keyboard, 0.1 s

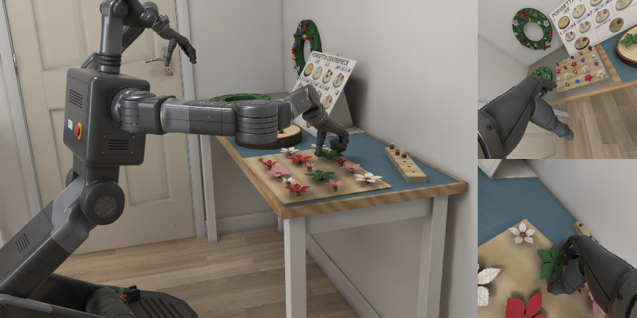R 261 484 1498, 0 100 0, 91 0 42, 25, tips 16 19 107, 16 75 108, 6 44 70, -10 40 62, -21 39 56. L -243 236 2044, 0 100 0, -85 0 -52, 96, tips 15 12 123, 21 -106 124, 4 -106 125, -13 -107 122, -28 -104 102. Base. Camera 501, -2 30 95, 100 5 0

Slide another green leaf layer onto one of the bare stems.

R> r2 x15 middle 0 0 -1 ring 0 1 -1 little 0 0 -2
